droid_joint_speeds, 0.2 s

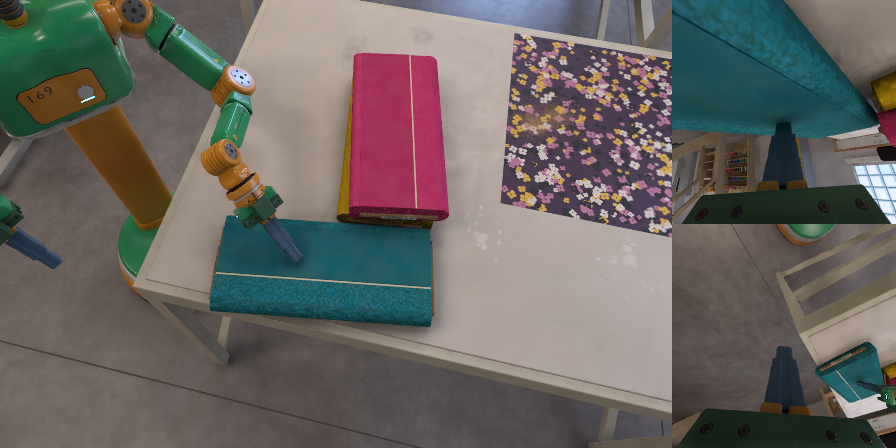R joints 112 63 -102 125 -88 69 -128, 372 -148 902, 33 24 -91, -21 96 18, 0. L joints 47 34 -43 89 16 -71 47, 560 230 838, 75 18 -64, -20 98 5, 0. Torso joints 704. Camera 908 96 1672, -39 25 -89, 53 85 1

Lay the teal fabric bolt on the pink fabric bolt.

[0.00, 0.00, 0.00, 0.00, 0.00, 0.00, 0.00, 1.00, -0.21, 0.09, -0.02, 0.58, -0.03, -0.25, 0.12, 1.00, 0.000]
